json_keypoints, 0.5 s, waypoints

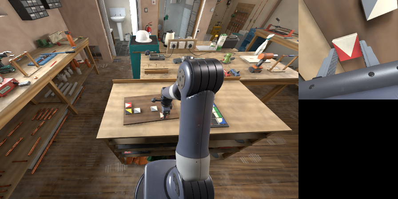R 477 39 30, 1 0 -100, 100 4 1, 47. Base. Camera 21 153 674, 69 -1 -72, -1 -100 0
{"arm": {"points": [476.7, 38.9, 150.3, 443.9, 37.2, 30.1, 510.9, 40.1, 30.5]}, "base": [0.0, 0.0, 0.000]}

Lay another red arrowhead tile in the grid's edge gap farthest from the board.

{"arm": {"points": [475.2, 34.9, 165.8, 445.8, 32.8, 45.5, 506.9, 36.4, 46.1]}, "base": [-0.2, -0.2, 0.000]}
